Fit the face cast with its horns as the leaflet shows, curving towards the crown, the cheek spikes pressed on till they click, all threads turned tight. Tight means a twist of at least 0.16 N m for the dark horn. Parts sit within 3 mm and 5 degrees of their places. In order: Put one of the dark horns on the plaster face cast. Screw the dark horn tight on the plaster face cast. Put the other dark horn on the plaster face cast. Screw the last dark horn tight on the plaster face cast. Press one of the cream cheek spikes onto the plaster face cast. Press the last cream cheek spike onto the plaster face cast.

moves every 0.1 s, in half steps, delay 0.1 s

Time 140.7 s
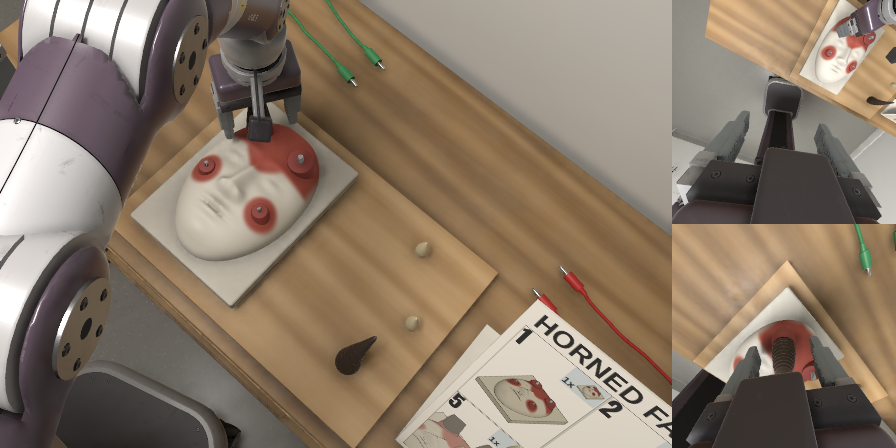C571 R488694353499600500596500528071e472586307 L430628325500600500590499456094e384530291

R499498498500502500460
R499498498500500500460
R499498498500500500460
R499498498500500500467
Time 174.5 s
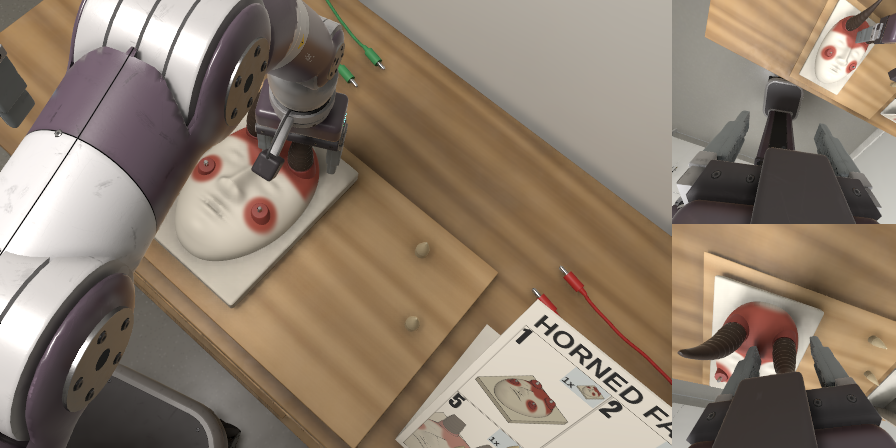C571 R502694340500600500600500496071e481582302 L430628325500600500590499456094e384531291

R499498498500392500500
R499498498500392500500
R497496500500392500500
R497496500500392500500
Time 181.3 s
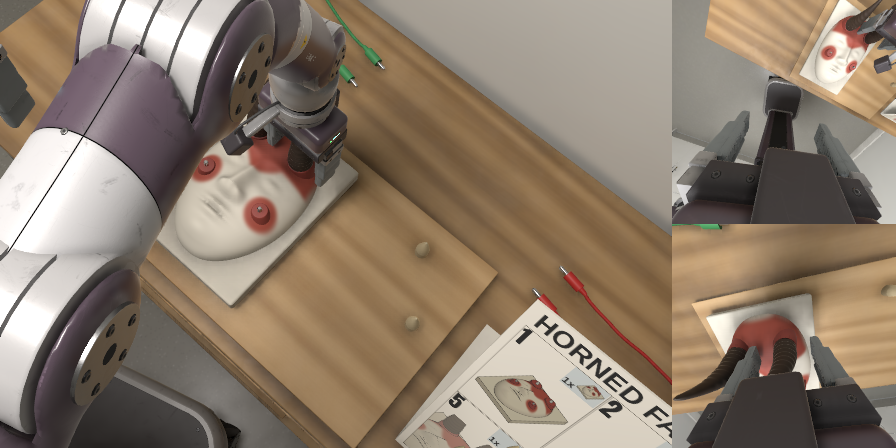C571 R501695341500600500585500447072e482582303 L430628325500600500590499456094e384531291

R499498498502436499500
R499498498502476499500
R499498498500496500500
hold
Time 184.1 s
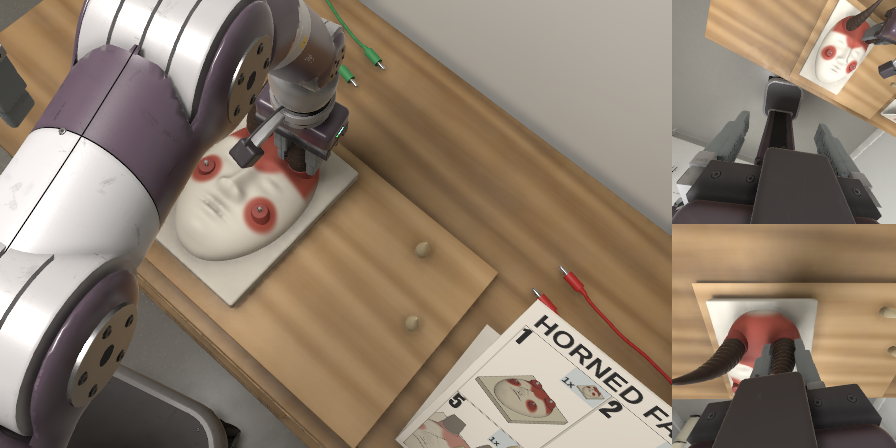C571 R501695340500600500594500465030e482582302 L430628325500600500590499456094e384531291

R499498498501396502500
R499498498501396502500
R499498498501396502500
R499498498500396500500
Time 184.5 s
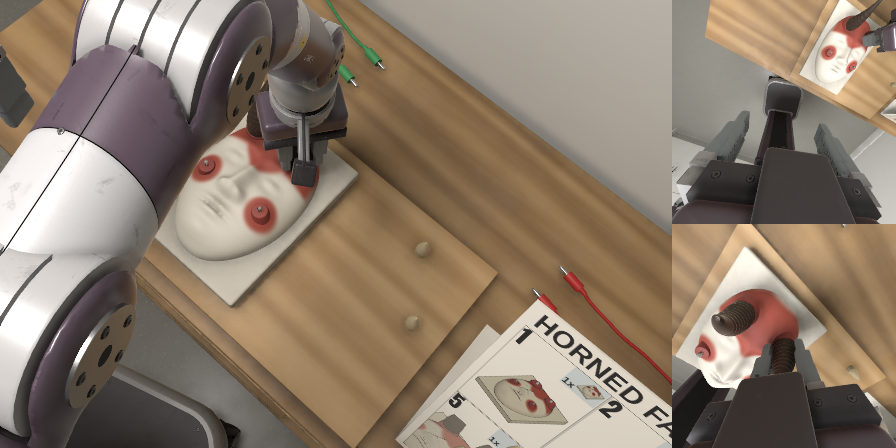C571 R501695340500600500592500538030e482582302 L430628325500600500590499456094e384531291

R499498498500394500500
R499498498501394502500
R499498498501396502500
R499498498500396500500
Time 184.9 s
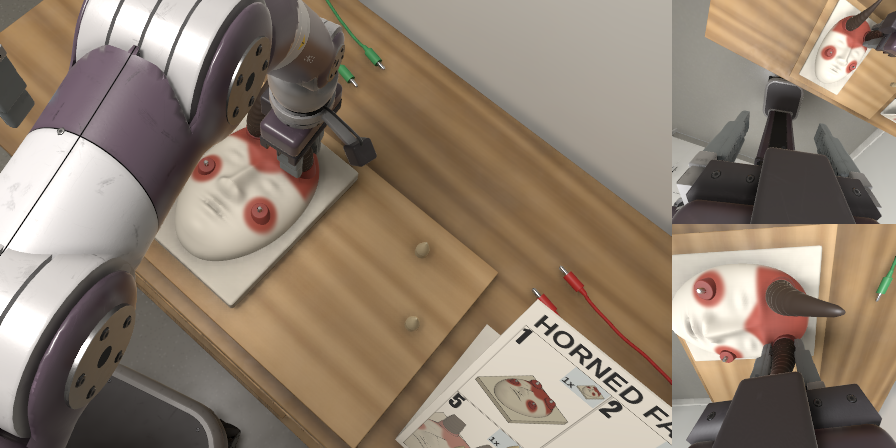C571 R501695340500600500541500591030e482582302 L430628325500600500590499456094e384531291

R499498498502394499500
R500498500502394499500
R500498500500396500500
R500498500501396502500
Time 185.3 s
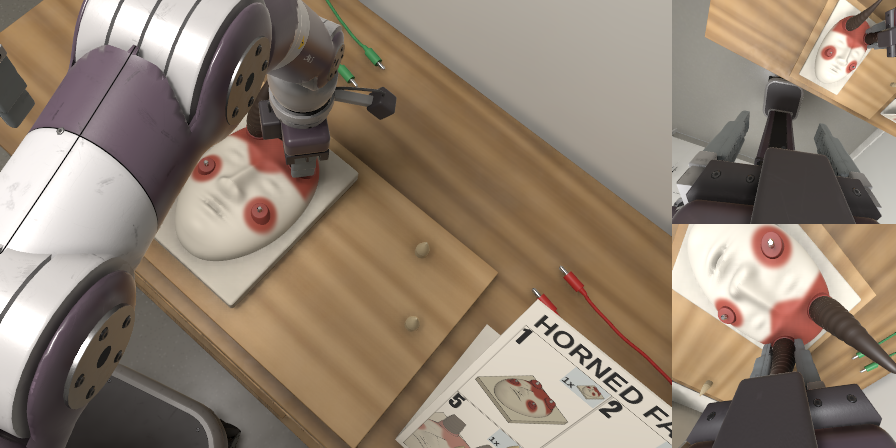C571 R501695340500600499467501594030e482582302 L430628324500600500590499456094e384531291

R500498500503400500500
R500498500503424500500
R500498500501452502540
R500498500501480502540
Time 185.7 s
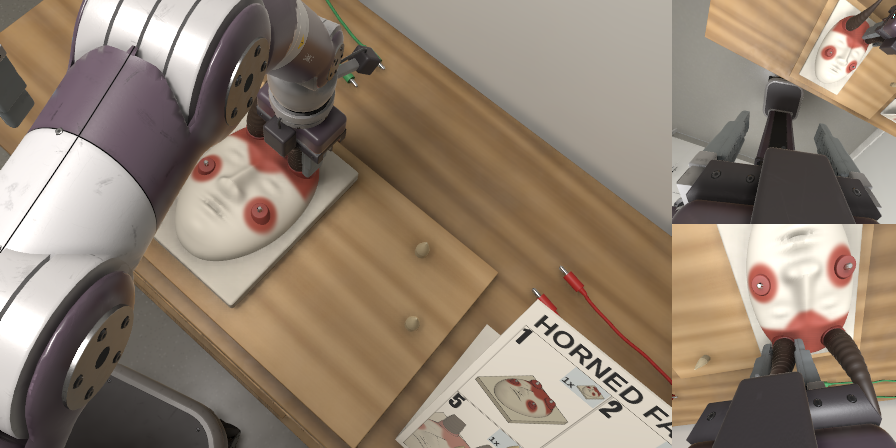C571 R501695340500600499422501563032e482582302 L430628325500600500590499456094e384531291

R500498500503504500540
R498498497502546499500
R496496498500586500500
R496498498500606500500
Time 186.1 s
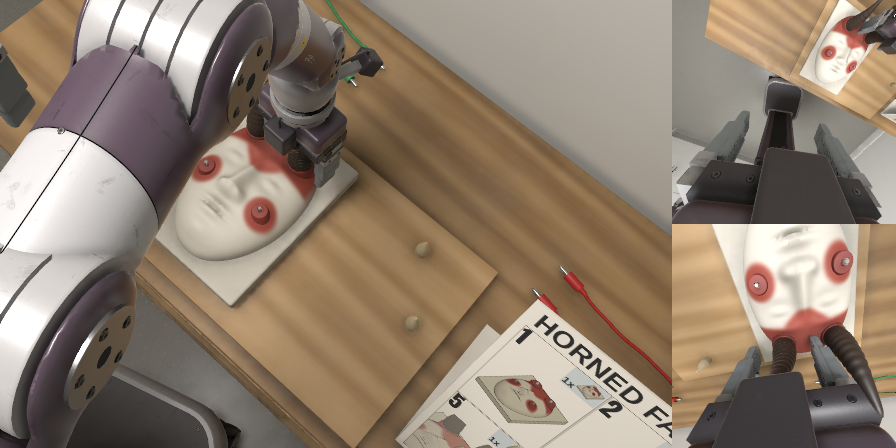C571 R501694340500600500443500582072e482582302 L430628325500600500590499456094e384531291

R499498498500610500500
R499498498500608500500
R500498500500608500500
R499498498500608500500
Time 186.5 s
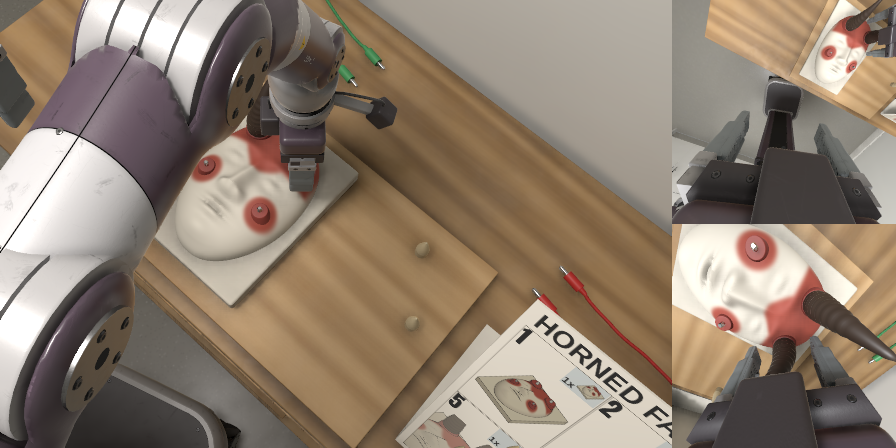C571 R501694340500600500518500598072e482582302 L430628325500600500590499456094e384531291

R499498498498608501500
R499496498497610500500
R499498498499608498500
R497498500500608500500
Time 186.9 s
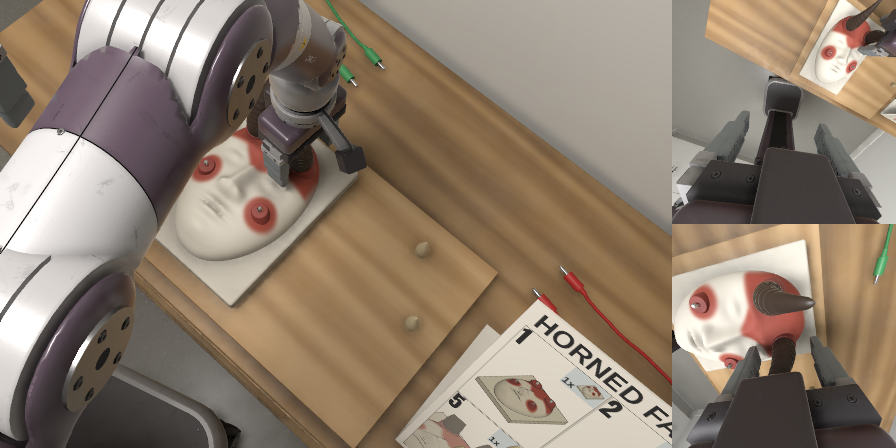C571 R502694340500600500582500557072e482582302 L430628325500600500590499456094e384531291

R497498500500608500500
R499498498500608500500
R498498497500608500500
R498498497500608500500
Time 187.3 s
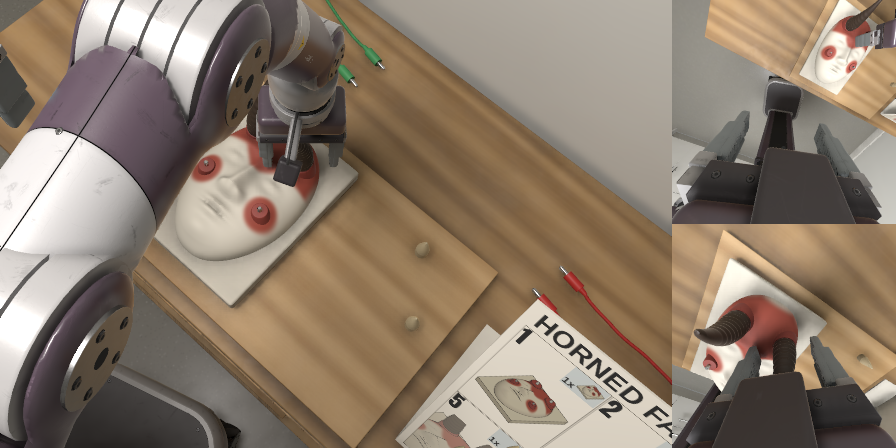C571 R501694340500600500598500482072e481582302 L430628325500600500590499456094e384531291

R499498498500608500500
R499498498500608500500
R499498498500608500500
R499498498500608500500
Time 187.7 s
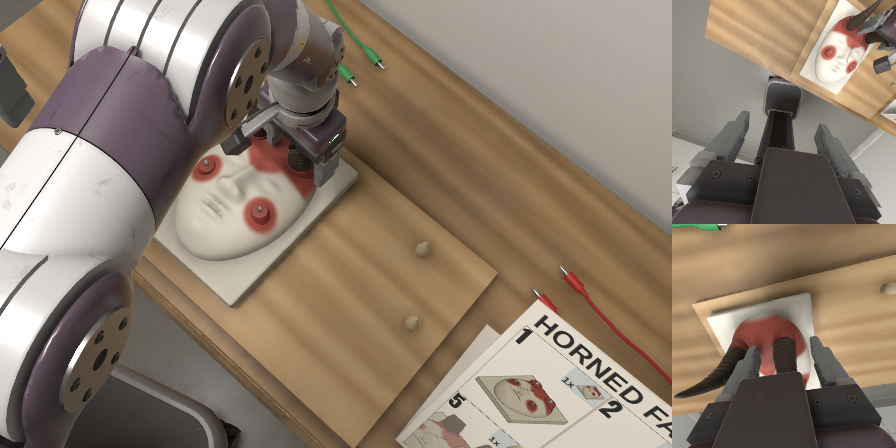C571 R501694340500600500557500418072e481582302 L430628325500600500590499456094e384531291

R499496498500608500500
R499496498500608500500
R499498498500608500500
R499498498500610500500
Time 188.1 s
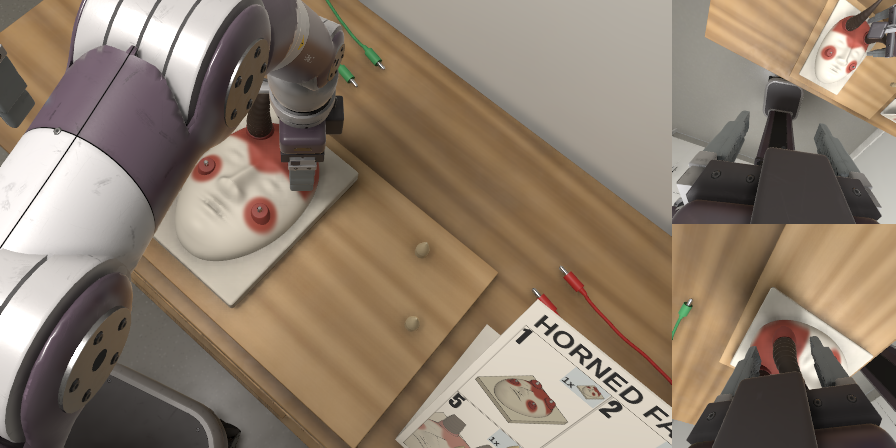C571 R501694340500600500482500402072e481582302 L430628325500600500590499456094e384531291

R499498498500610500500
R497498500500608500500
R497498500500608500500
R499498498500608500500
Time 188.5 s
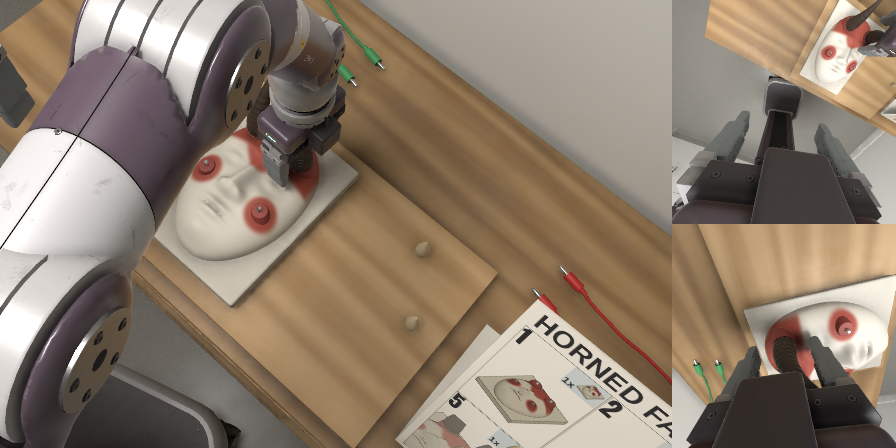C571 R501694341500600500417500444072e481582302 L430628325500600500590499456094e384531291

R499498498500608500500
R499498498499608498500
R499496498499602498500
R499498498500564500500
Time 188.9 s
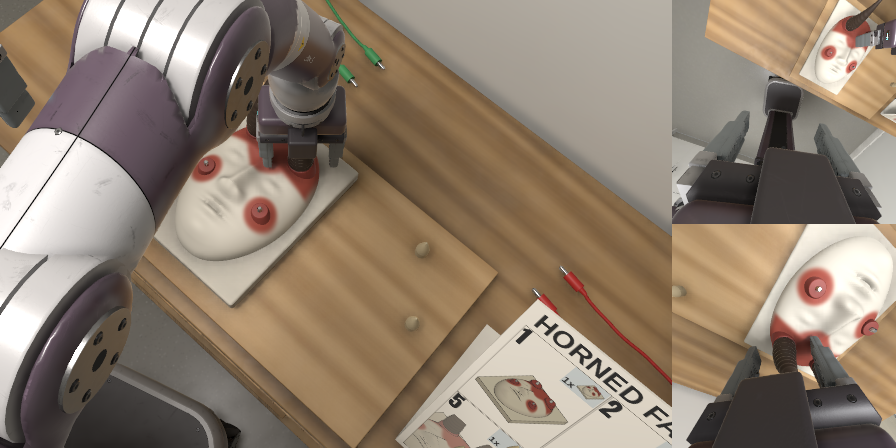C571 R501694340500600500401500517072e481582302 L430628325500600500590499456094e384531291

R499498498500524500500
R499498498500504500500
hold
R499498498500500500460
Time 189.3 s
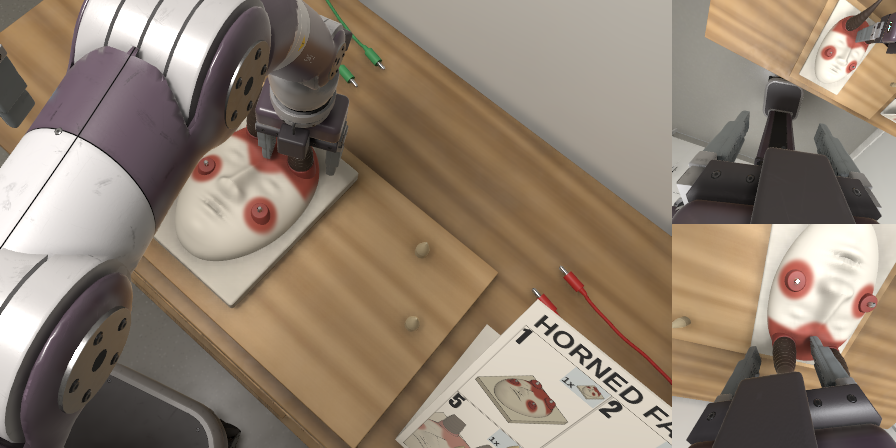C571 R502694341500600500404500528072e481582302 L430628325500600500590499456094e384531291

R498498497500498500460
R499498498500498500460
R497498500500500500460
R499498498500500500468
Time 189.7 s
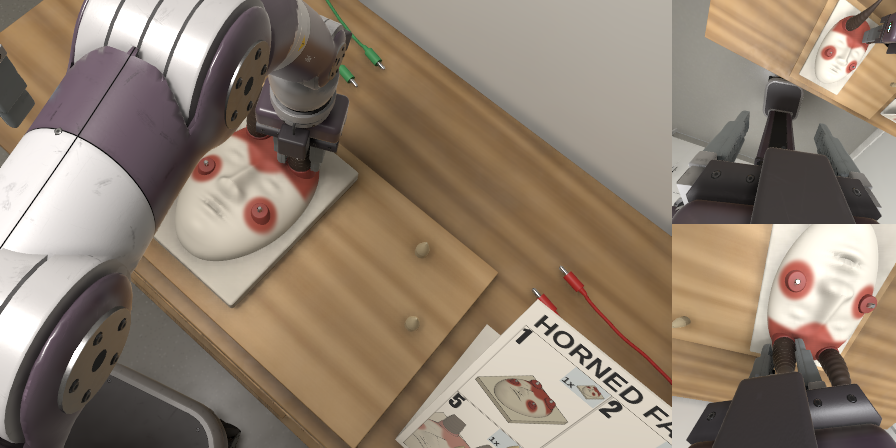C571 R501694340500600500404500527031e481582302 L430628325500600500590499456094e384531291

hold
R499498498500492500500
R499498498502454499500
R499498498502412499500
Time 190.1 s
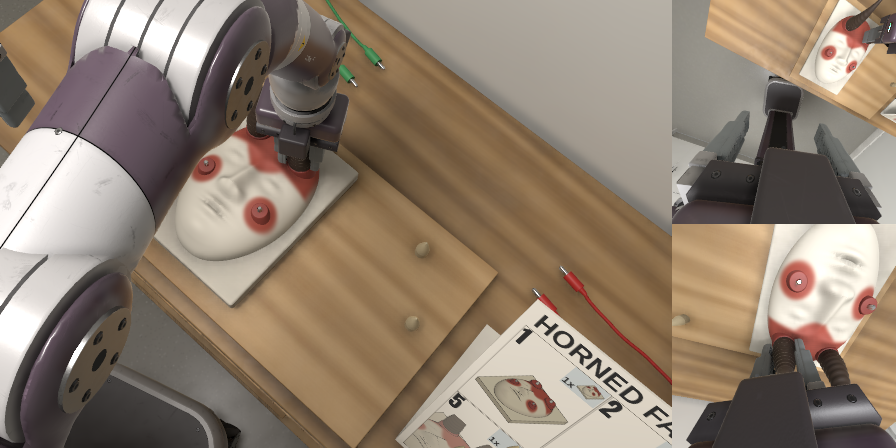C571 R501694340500600500401500515031e481582302 L430628325500600500590499456094e384531291

R499498498500390500500
R499498498500386500500
R499498498500386500500
R499498498500386500500
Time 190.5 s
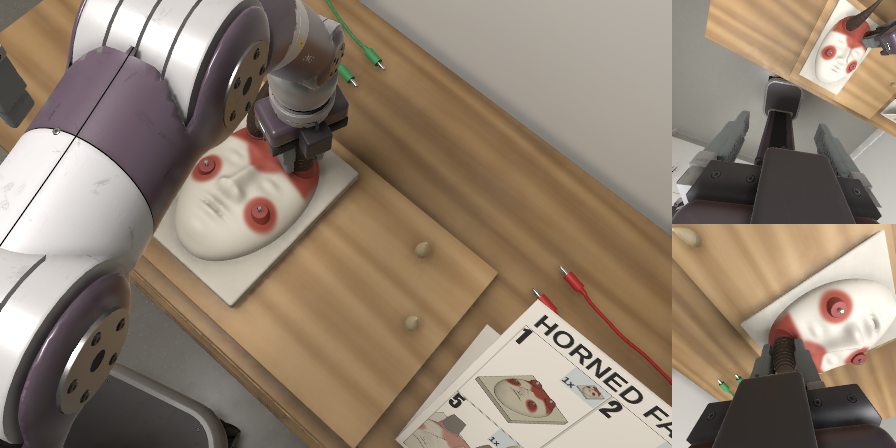C571 R501694340500600500421500439031e481582302 L430628325500600500590499456094e384531291

R499498498501386502500
R499498498501386502500
R499498498500386500500
R499498498502384499500
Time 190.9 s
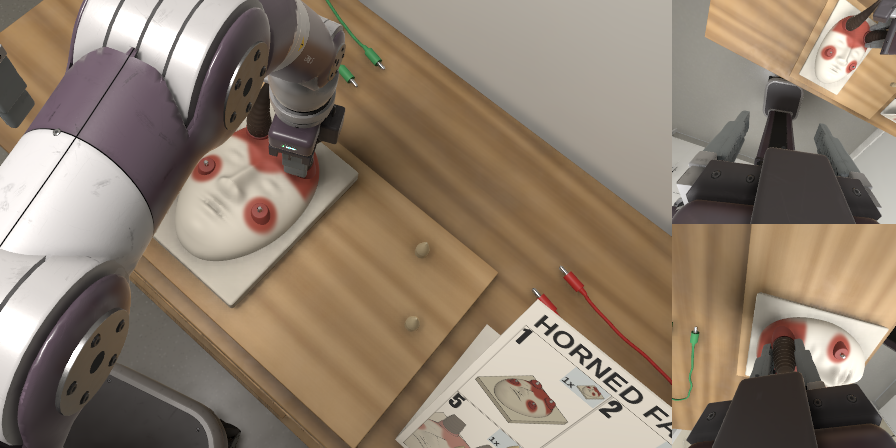C571 R501694340500600500491500400031e481582302 L430628325500600500590499456094e384531291

R500498500502384499500
R500498500500386500500
R500498500500386500500
R500498500501384502500
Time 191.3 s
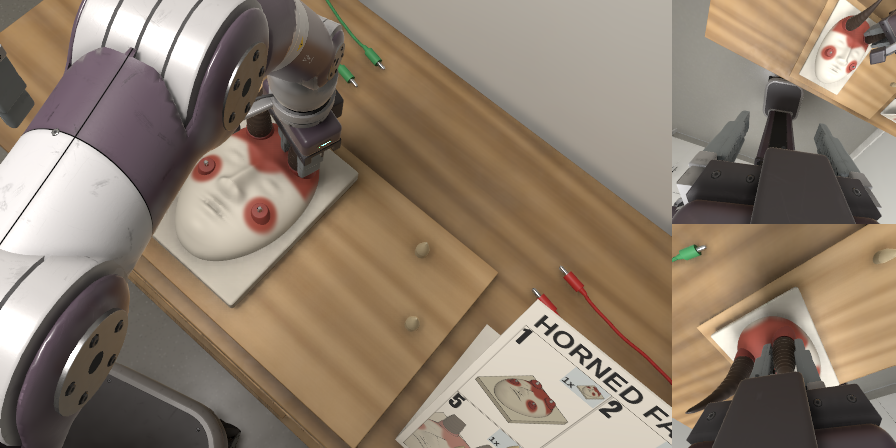C571 R501694340500600500568500426031e481582301 L430628324500600500590499456094e384531291

R500498500501384502500
R500498500502384499500
R498498501502386499500
R498498501503386500500
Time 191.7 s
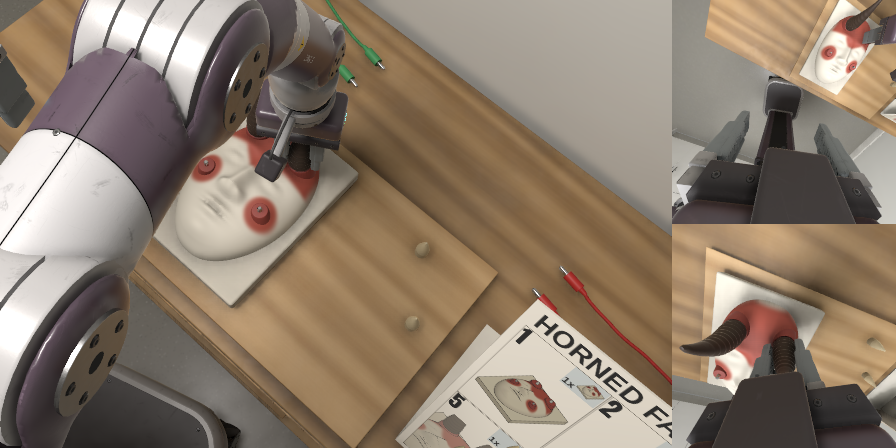C571 R501694340500600500600500500031e481582301 L430628325500600500590499456094e384531291

R498498501503386500500
R497498500501384502500
R497498500500386500500
R497498500500386500500
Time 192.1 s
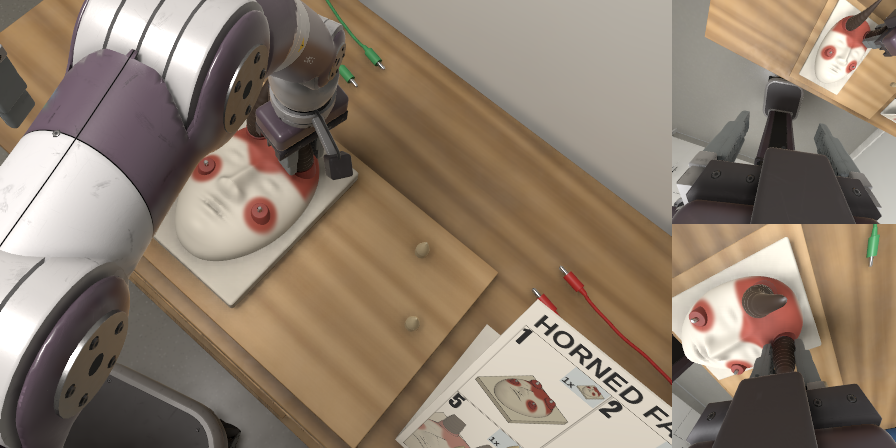C571 R501694340500600500568500574030e481582301 L430628325500600500590500456094e384531291

R497498500501384502500
R497498500501384502500
R497498500501386502500
R497498500502386499500
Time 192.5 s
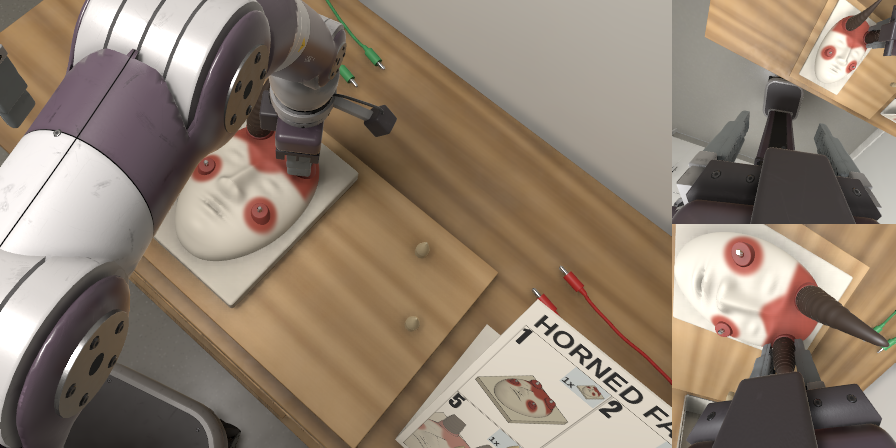C571 R502694340500600500491500600030e481582301 L430628324500600500590500456094e384531291

R497498500502386499500
R497498500501390502500
R497498500501416502500
R497498500501450502540
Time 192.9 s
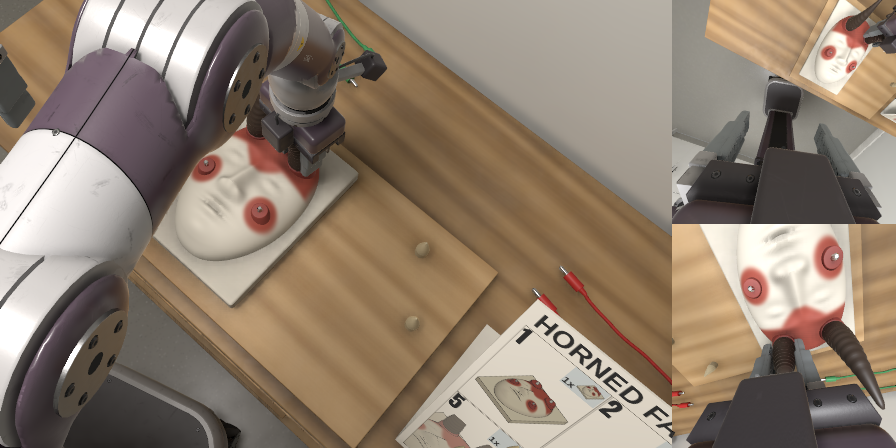C571 R501694340500600499426500568030e481582301 L430628325500600500590500456094e384531291

R499498498501480502540
R499498498500506500524
R499498498502548499500
R499498498502588499500
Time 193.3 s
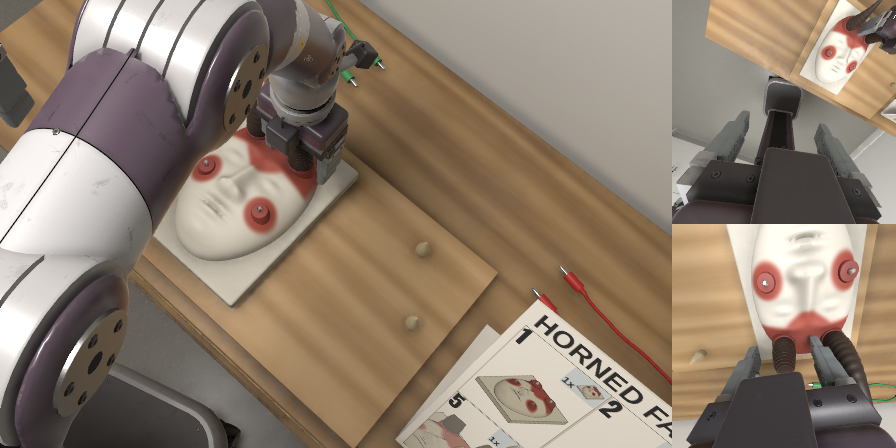C571 R501694341500600500430500571071e481582301 L430628325500600500590499456094e384531291

R499498498500608500500
R499498498498612501500
R499498498500612500500
R499498498499614498500
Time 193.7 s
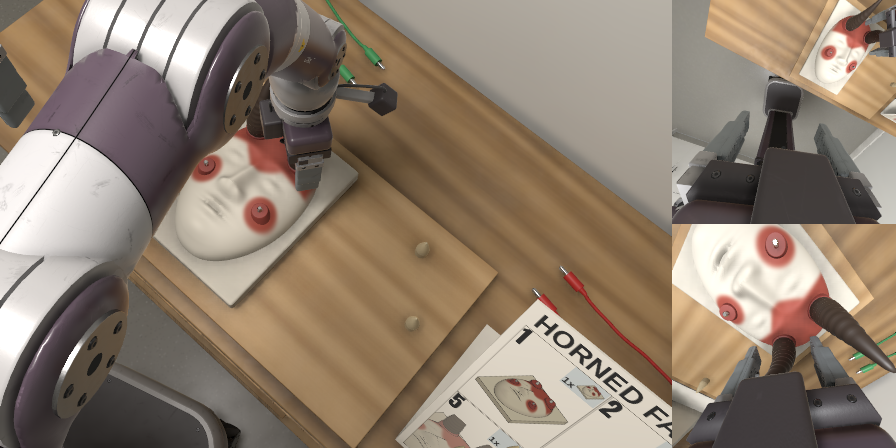C571 R502694340500600500501500600071e481582301 L430628325500600500590499456094e384531291

R497498500499614498500
R497498500500612500500
R499496498500612500500
R499498496498612501500
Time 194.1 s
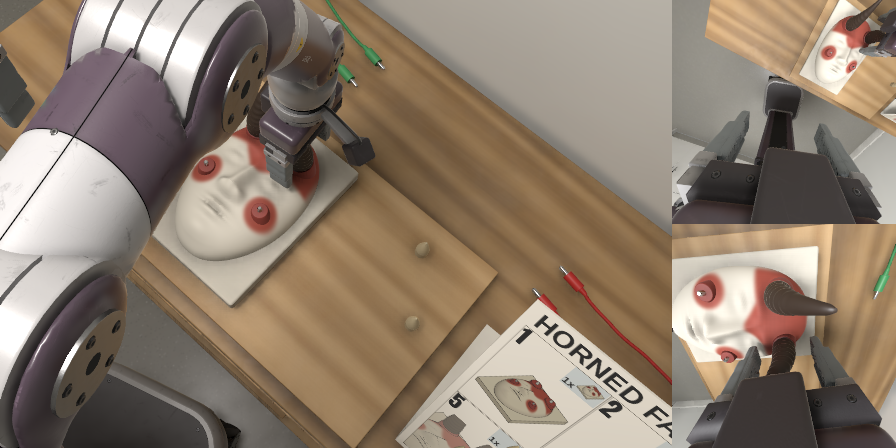C571 R501694341500600500574500567071e481582301 L430628325500600500590499456094e384531291

R499498498498612501500
R499498498500612500500
R499498498500612500500
R498498497500612500500
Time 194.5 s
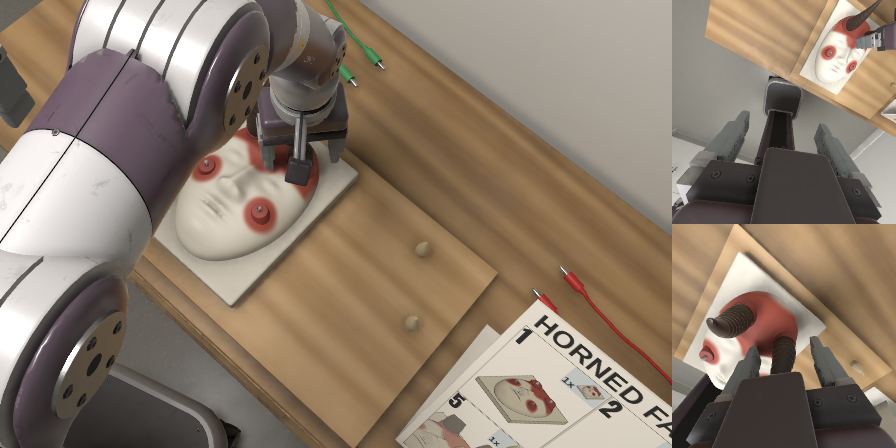C571 R502694340500600500600500493071e481582301 L430628325500600500590499456094e384531291

R499498498499614498500
R497498500499612498500
R497498500500612500500
R499498498500606500500
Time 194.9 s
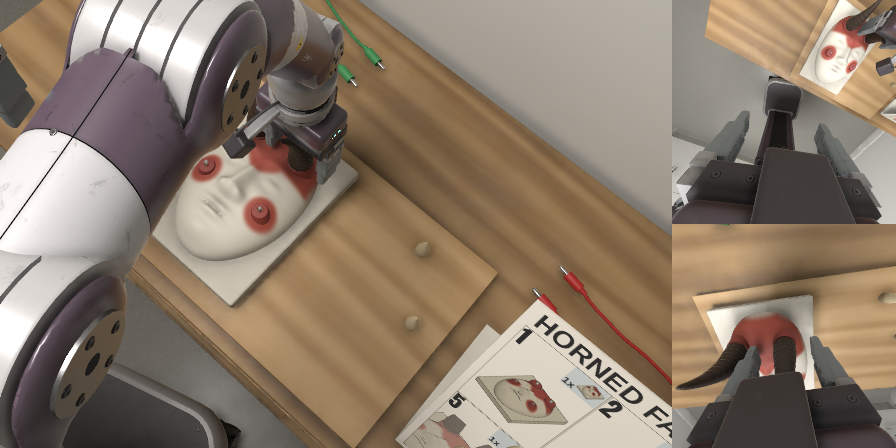C571 R501694341500600500563500422071e481582301 L430628325500600500590499456094e384531291

R499498498500568500500
R499498498500526500500
hold
hold
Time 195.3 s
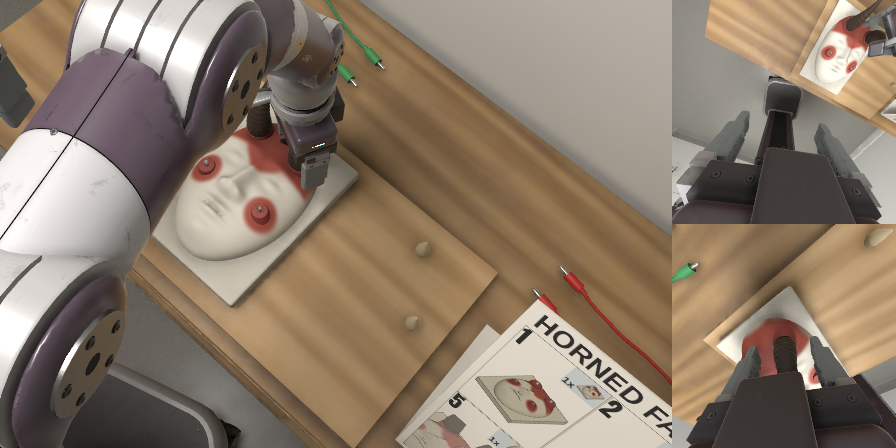C571 R501694341500600500536500407071e481582301 L430628325500600500590499456094e384531291

R498498497500498500471
hold
hold
hold
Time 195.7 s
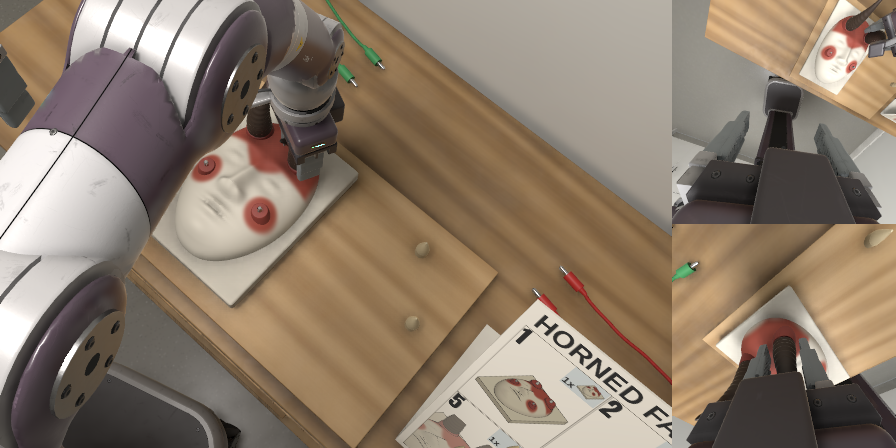C571 R501694340500600500537500407042e481582301 L430628325500600500590499456094e384531291

R499498498500500500460
R499498498500500500460
R499498498500500500490
R499498498500500500490
R499498498500494500490
R499498498501456502500
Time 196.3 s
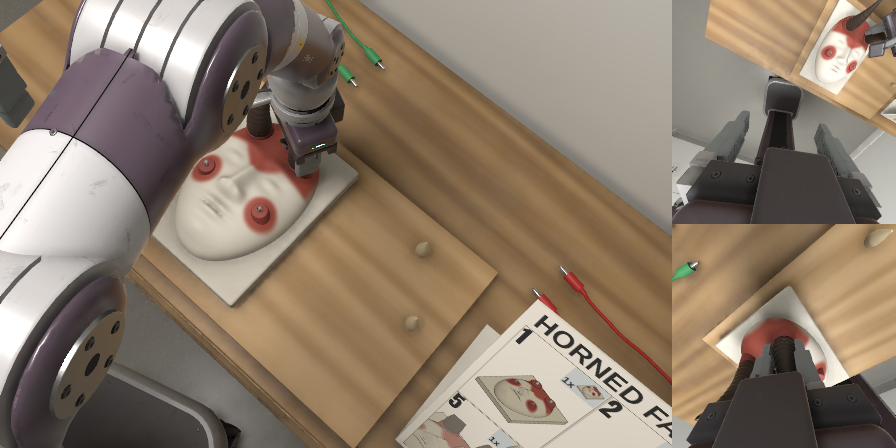C571 R501694340500600500537500407030e481582301 L430628325500600500590499456094e384531291

R499498498501414502500
R499498498502394499500
R499498498503390500500
R499498498501390502500
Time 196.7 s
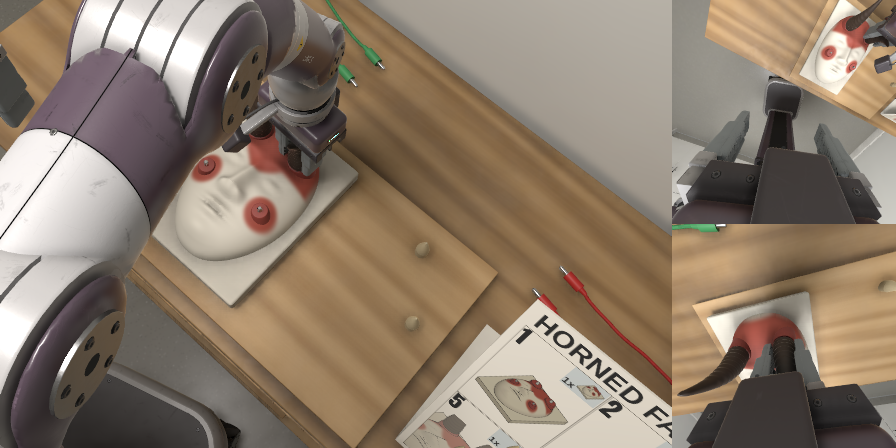C571 R501694340500600500583500444030e481582301 L430628325500600500590499456094e384531291

R499498498500388500500
R499498498501388502500
R499498498501390502500
R499498498500390500500
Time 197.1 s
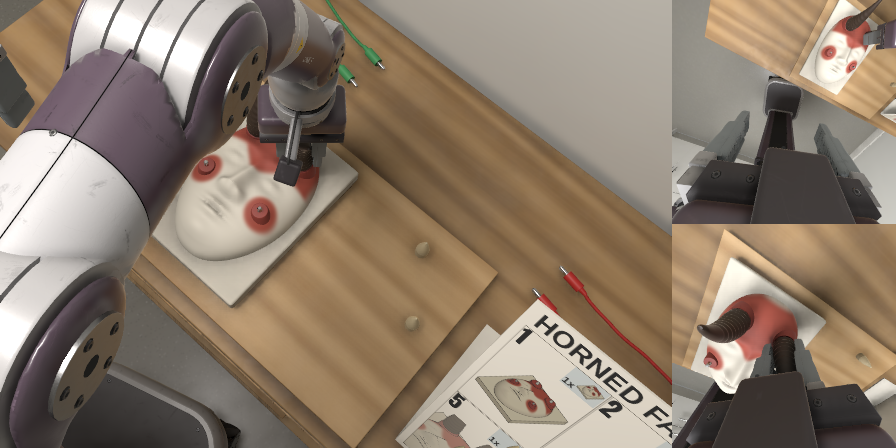C571 R501694340500600500598500521030e481582301 L430628325500600500590499456094e384531291

R499498498500388500500
R499498498501388502500
R499498498503390500500
R499498498502390499500
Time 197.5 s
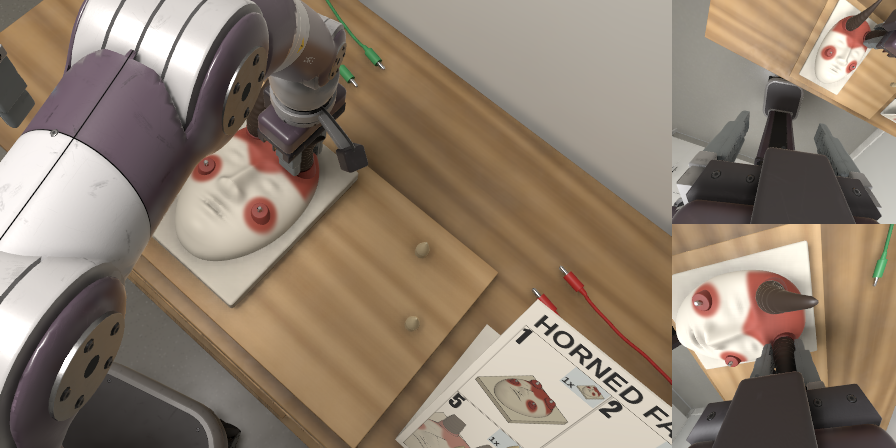C571 R501694340499600500553500585030e481582301 L430628325500600500590499456094e384531291

R499498498502388499500e502496506 Le501502502
R499498498502388499500
R499498498503390500500
R499498498503390500500
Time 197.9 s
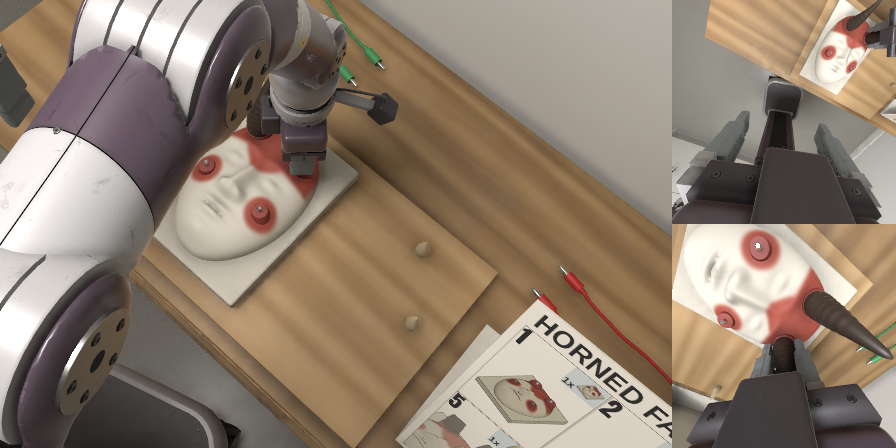C571 R501694340500600500476500597030e481581301 L430628325500600500590499456094e384531290

R499498498503396500500
R499498498503420500500
R499498498501450502540
R499498498501480502540
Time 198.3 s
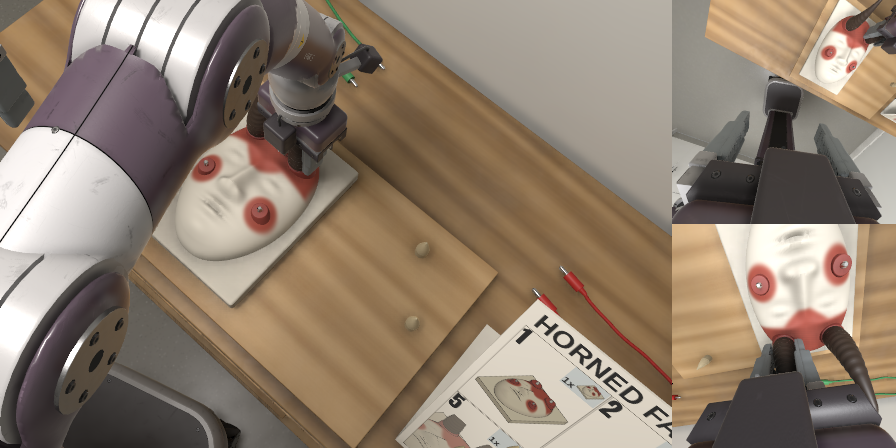C571 R501693340500600500422500562031e481581301 L430628325500600500590499456094e384531290

R499498498501506502527
R499498498500548500500
R499498498500586500500
R497498500500604500500
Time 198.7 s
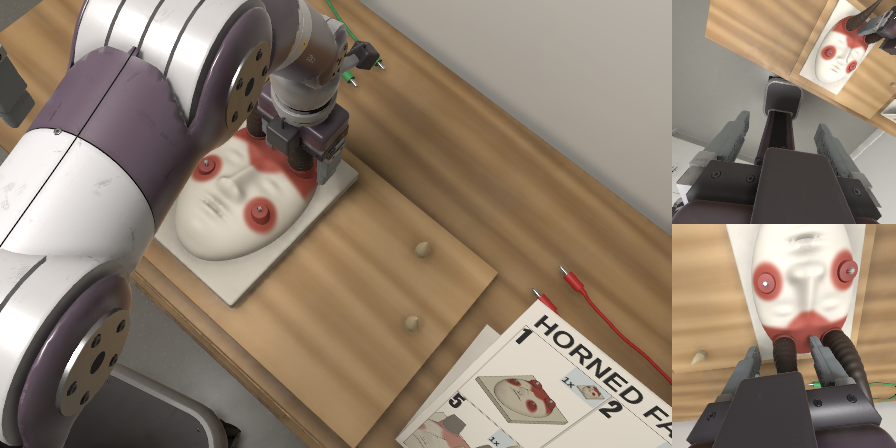C571 R502693340499600500434500575071e482581301 L430628325500600500590499456094e384531291

R499498498499608498500
R499498498499608498500
R499498498500608500500
R499498498500610500500
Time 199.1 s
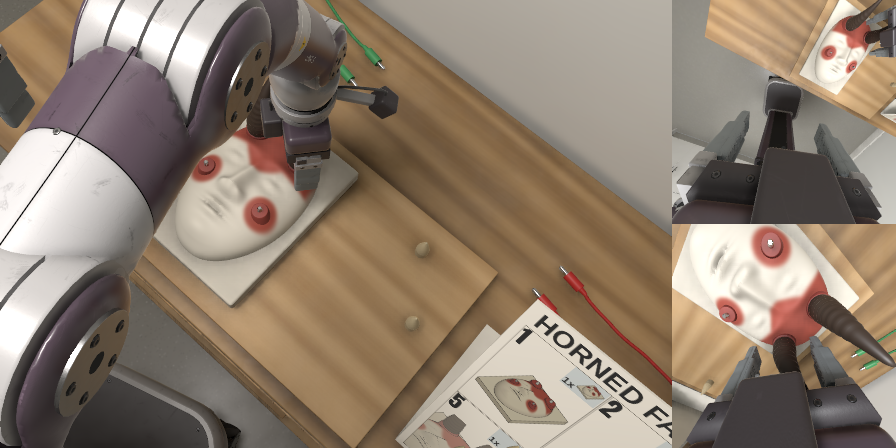C571 R502694340500600500505500600071e482581301 L430628325500600500590499456094e384531291

R499498498500610500500
R497498500500608500500
R497496500498608501500
R499496498498610501500
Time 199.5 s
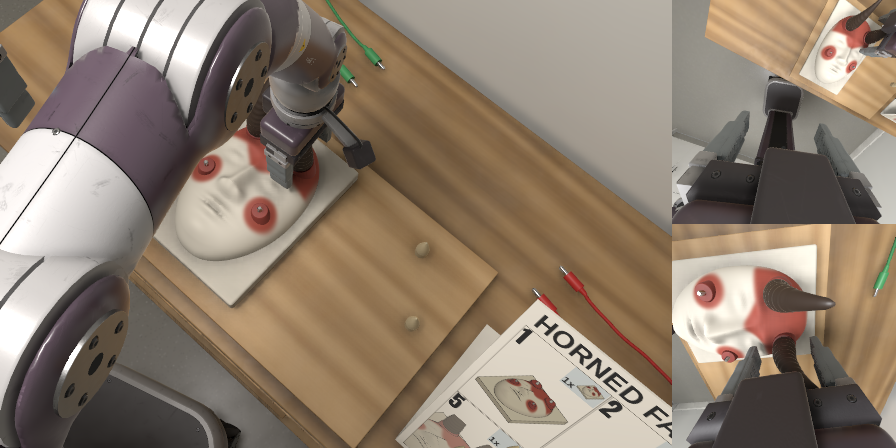C571 R501694340500600501575500567071e481581301 L430628325500600500590499456094e384531291

R499498498499608498500
R499500498499608498500
R499498498500608500500
R498498497500610500500
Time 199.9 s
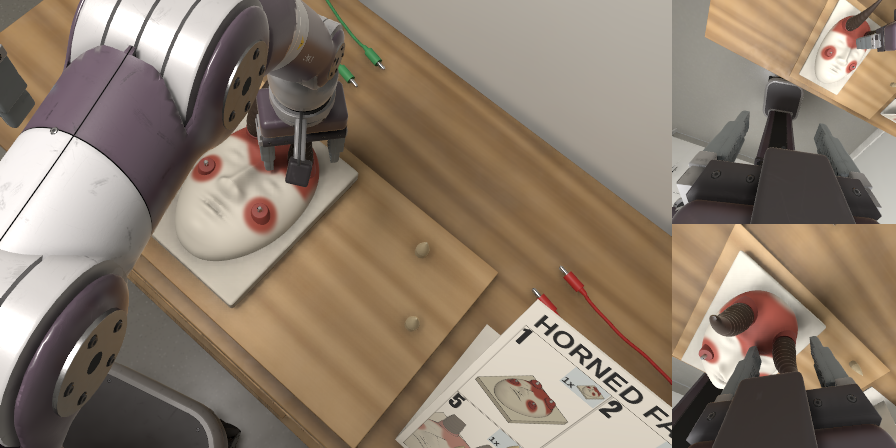C571 R502694340500600500600500494071e481581301 L430628325500600500590499456094e384531291

R498498497500610500500
R499498498498608501500
R499498498500610500500
R499498498500608500500
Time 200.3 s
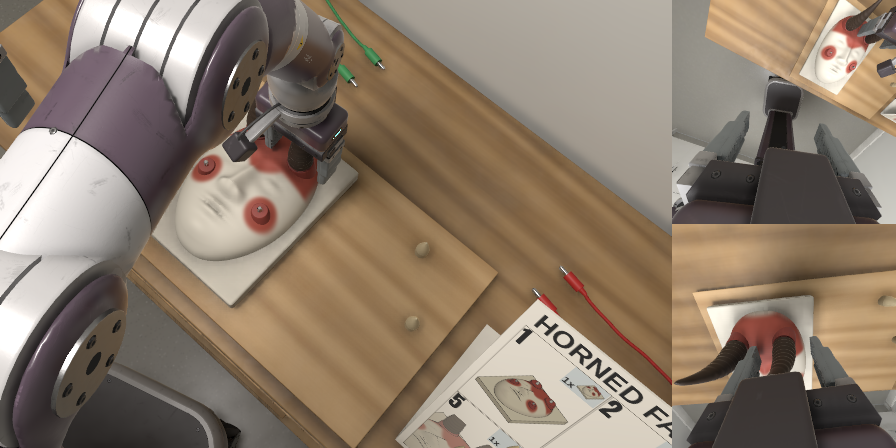C571 R502693340500600500566500425071e481581301 L430628325500600500590499456094e384531291

R499498498500608500500
R499498498500610500500
R499498498500610500500
R497498500500608500500
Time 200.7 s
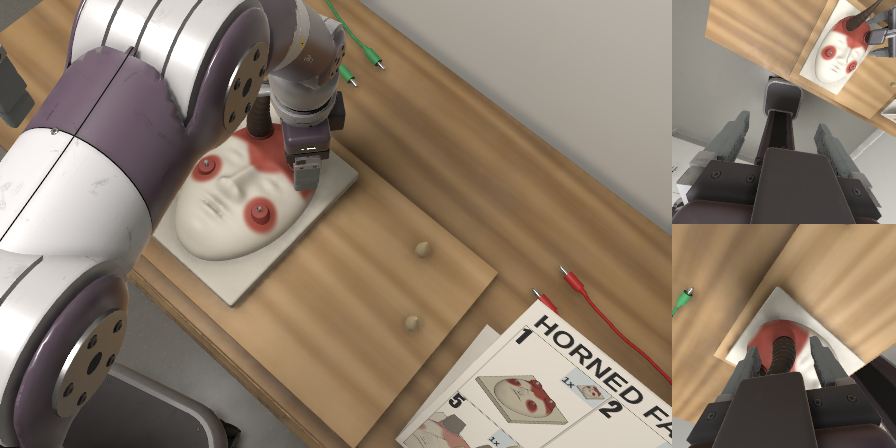C571 R502694340500600500493500400071e481581301 L430628325500600500590499456094e384531290

R499498498500608500500
R499498498500608500500
R499498498500608500500
R499498498500608500500
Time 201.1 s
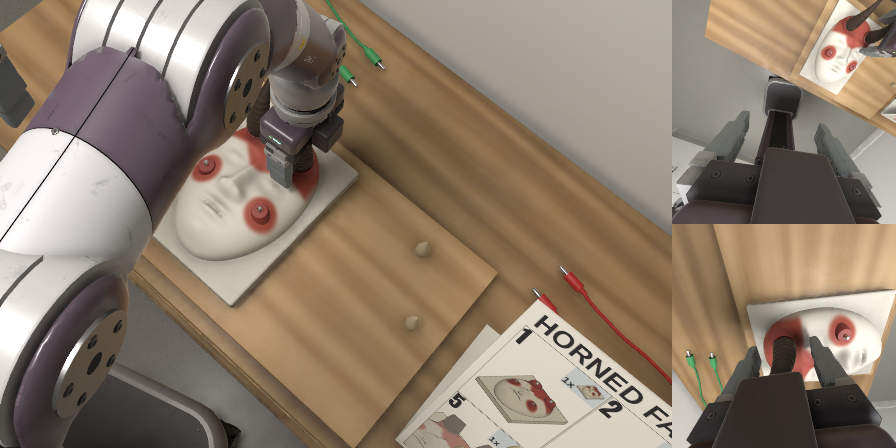C571 R502694340500600500425500434071e481582301 L430628325500600500590499456094e384531291

R499498498499610498500
R497498500499610498500
R497498500500602500500
R499498498500564500500
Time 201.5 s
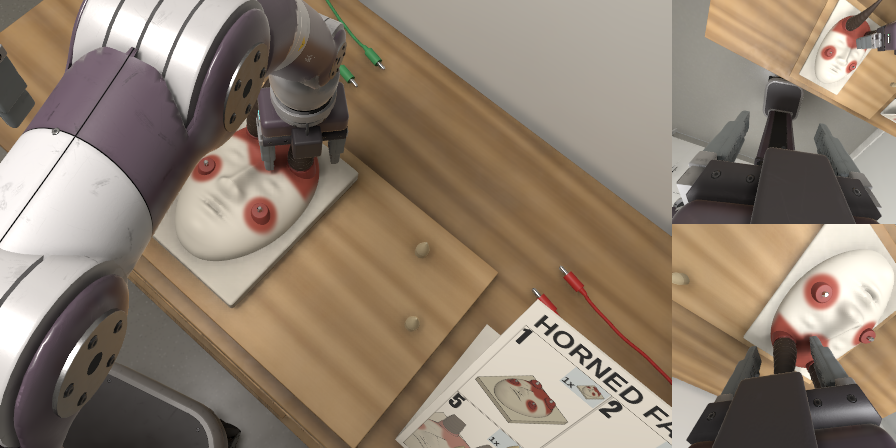C571 R501694340500600500400500507071e481582301 L430628325500600500590499456094e384531291

R499498498500524500500
hold
hold
R499498498500498500471
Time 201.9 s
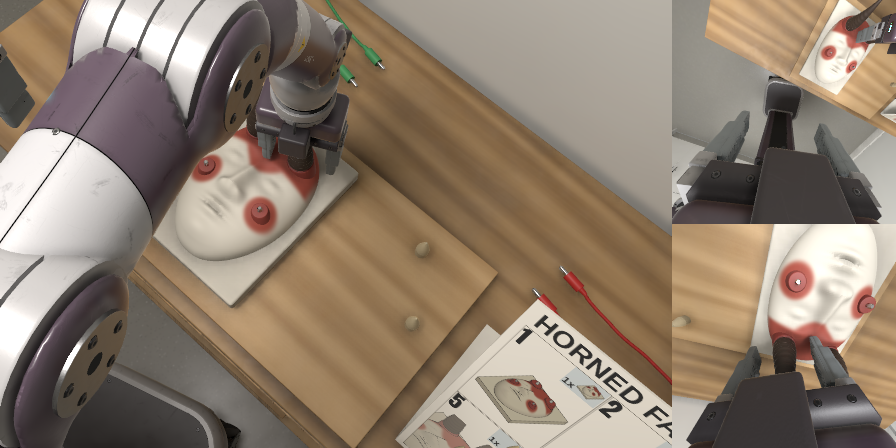C571 R501694340500600500404500526071e481582301 L430628325500600500590499456094e384531291

hold
hold
hold
R499496498500500500460
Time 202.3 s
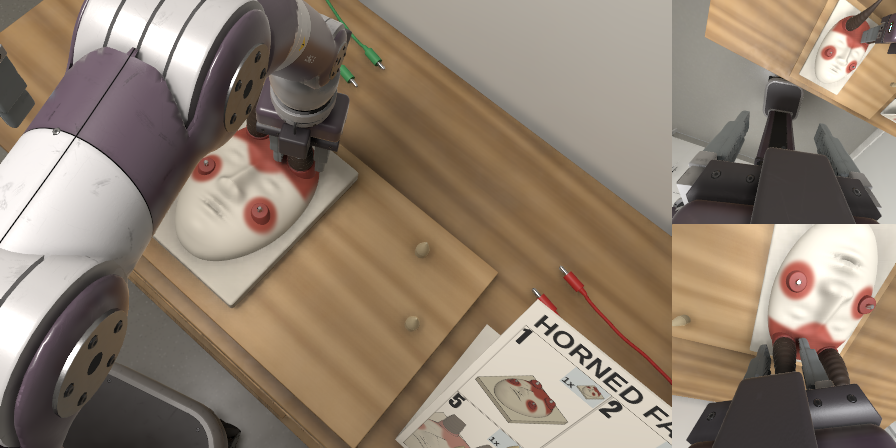C571 R501694340499600500403499526042e481582301 L430628325500600500590499456094e384531290

R499496498500500500460
R500496500500500500490
R500496500500500500490
R500496500502494499490
R499496498502456499500
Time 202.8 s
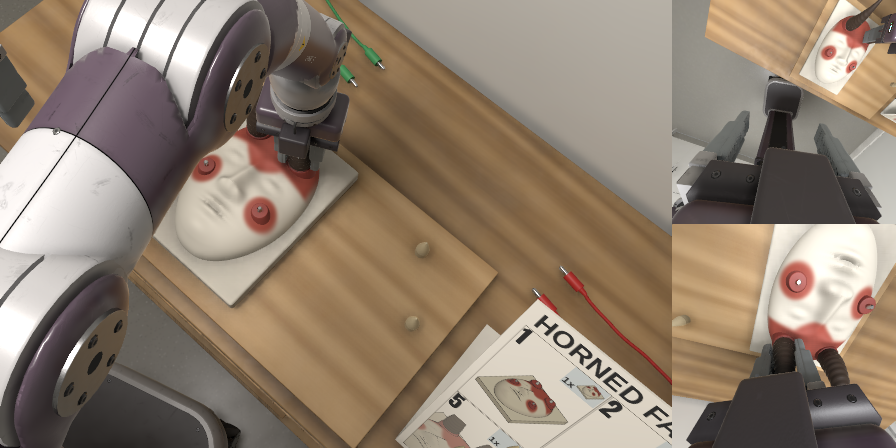C571 R501694340499600500403499525031e481582301 L430628325500600500590499456094e384531290

R499496498500412500500
R499496498500390500500
R499496498502386499500
R500496500501386502500
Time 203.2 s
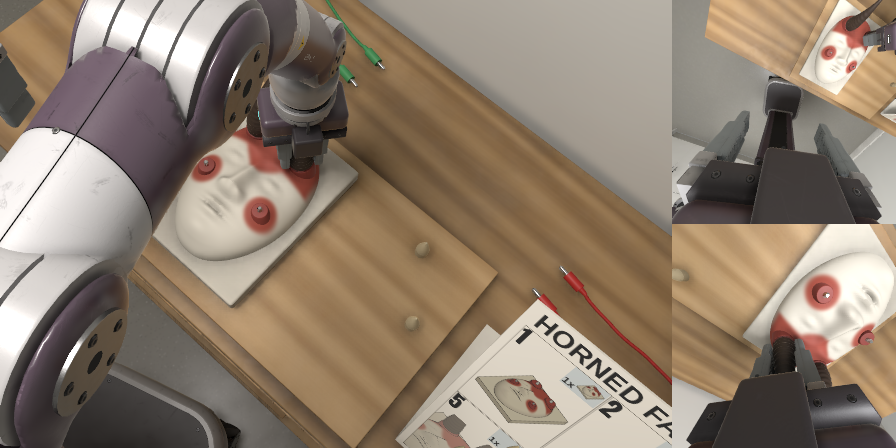C571 R501694340500600499406500465031e481582301 L430628325500600500590499456094e384531290

R500496500501386502500
R500496500500386500500
R500496500500386500500
R500496500503386500500
